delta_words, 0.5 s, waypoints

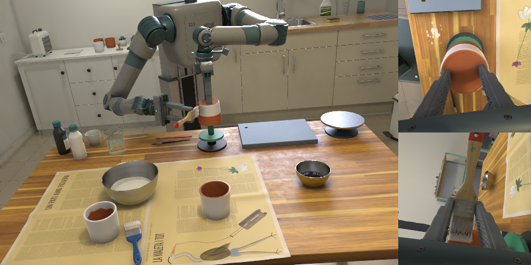R -86 542 1317, 85 3 -53, -5 100 -3, 39. L -7 511 1399, 0 100 0, 9 0 -100, 52. Base. Camera 731, -4 43 90, 100 9 0

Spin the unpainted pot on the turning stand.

R left 58 down 4 near 74 tipnear 9 ccw 5 tipleft 17 close 39 L up 15 near 1 cw 18 B500500500
